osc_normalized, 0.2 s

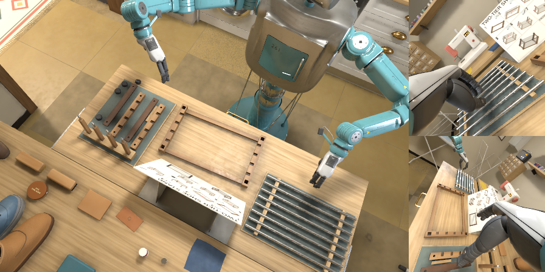R 569 -348 353, 0 1 -100, 43 90 1, 96, tips 15 -12 123, 21 106 124, 4 106 125. L 542 368 169, 21 2 -98, -97 -8 -22, 13, tips 16 -33 124, 21 -60 125, 4 -63 125. Base. Camera 1100 150 1271, -38 -20 -90, -55 84 5

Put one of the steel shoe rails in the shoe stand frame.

[0.004, -0.009, -0.005, -0.002, 0.001, 0.014, -1.00, 0.000, 0.000, 0.000, 0.000, 0.000, 0.000, 0.000, 0.000, 0.000, 0.005, 0.123, -0.254, -0.008, -0.035, 0.010, 0.59, -0.005, 0.052, 0.017, 0.000, -0.042, 0.010, -0.002, -0.019, 0.006, 0.000, 0.000, 0.000]
